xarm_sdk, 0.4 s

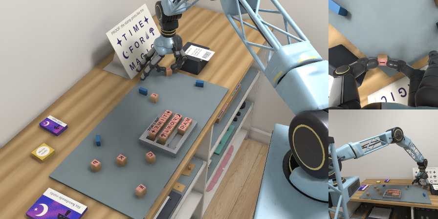R 637 -627 36, 0 0 -100, 78 62 0, 19, tips 0 -24 158, 30 119 161, 0 18 159, -30 119 162. Base. Camera 199 599 996, 26 -69 -67, -94 -35 0
arm.set_servo_cartesian([636.6, -626.8, 36.0, -179.9, 0.1, 128.5])
arm.set_gripper_position(104)
arm.move_thumb(0.0, -24.1, 157.5)
arm.move_index(30.3, 119.3, 161.2)
arm.move_middle(0.0, 17.9, 159.2)
arm.move_ring(-30.3, 118.8, 161.7)
base.move(0.0, 0.0, 0.0)

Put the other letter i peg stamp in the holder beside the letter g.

arm.set_servo_cartesian([630.0, -612.6, 56.0, -180.5, 0.2, 126.4])
arm.set_gripper_position(22)
arm.move_thumb(0.0, -20.9, 156.7)
arm.move_index(30.3, 107.5, 169.5)
arm.move_middle(0.0, 14.6, 158.2)
arm.move_ring(-30.3, 110.2, 168.3)
